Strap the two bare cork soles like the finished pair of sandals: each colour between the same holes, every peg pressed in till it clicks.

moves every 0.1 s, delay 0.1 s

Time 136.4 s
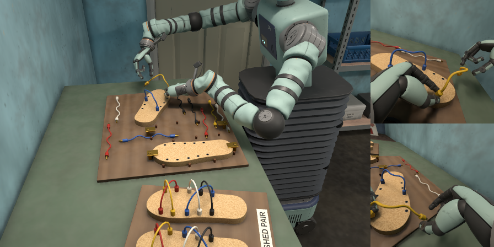C534 R459638545526589462418500443017t512518604i513561605m505536563e511608634 L481646524460549577587494549000t505472604i514457606m506462553e561629441

R502495510508501505500
R501496506504501503500
R501498503502500501500
hold
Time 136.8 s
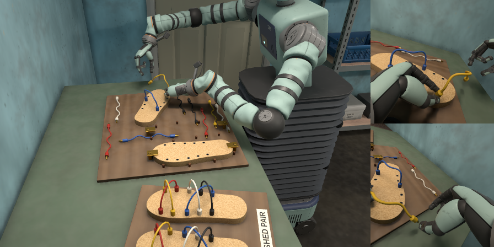C534 R459637549521593469417500444017t512518604i513561605m505536563e511605636 L481646524460550577587494549000t505472604i514457605m506462553e561629441

R501499500500500500500
hold
hold
hold
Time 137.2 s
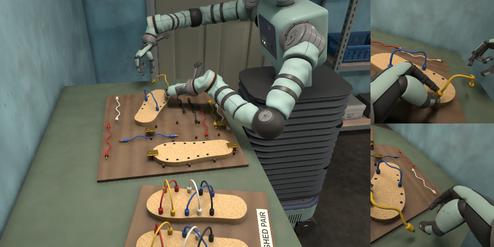C534 R459637549521593469417500444017t512518604i513561605m505536563e511605636 L481646524460550577587494549000t505472604i514457605m506462553e561629441

hold
hold
hold
hold
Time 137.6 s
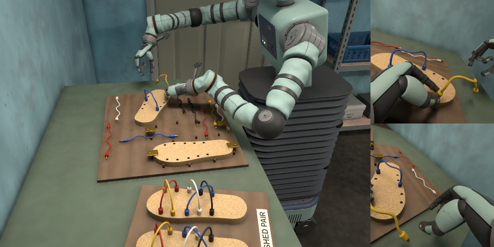C534 R459637549521593469417500444017t512518604i513561605m505536563e511605636 L481646524460550577587494549000t505472604i514457605m506462553e561629441

hold
hold
hold
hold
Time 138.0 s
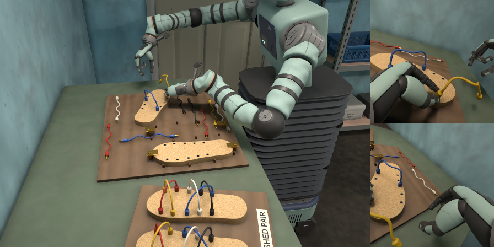C534 R459637548521593469417500444017t512518604i513561605m505536563e511605636 L481646524460550577587494549000t505472604i514457605m506462553e561629441

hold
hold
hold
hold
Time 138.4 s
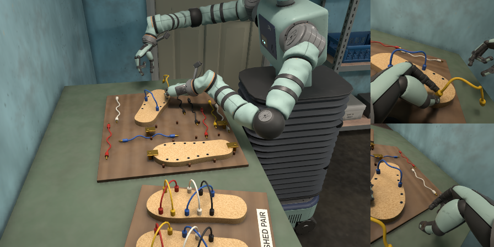C534 R459637548521593469417500444017t512518604i513561605m505536563e511605636 L481646524460550577587494549000t505472604i514457605m506462553e561629441

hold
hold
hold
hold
